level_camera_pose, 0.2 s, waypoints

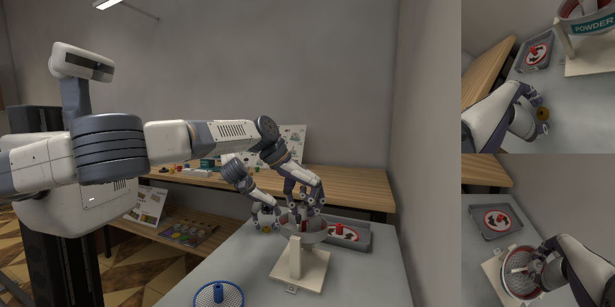R 172 235 545, 0 100 0, 100 0 -10, 22, tips 15 28 124, 24 65 125, 6 64 125, -10 43 56, -22 42 51. L 108 368 734, 0 100 0, -100 0 -8, 41, tips 15 -19 124, 24 -75 125, 7 -75 125, -10 -40 66, -21 -39 59. Base. Camera 393, -1 15 99, 100 4 0
R543559386500600500600500490022t500500500i500500500m500500500r500500500l500500500 L527592433500600500400500492041t500500500i500500500m500500500r500500500l500500500 B500500500

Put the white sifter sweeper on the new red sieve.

R543559386500600500600500490041t500491500i500509500m500511500r500498505l500498504 L527594433500600500400500492028t500491500i500509500m500509500
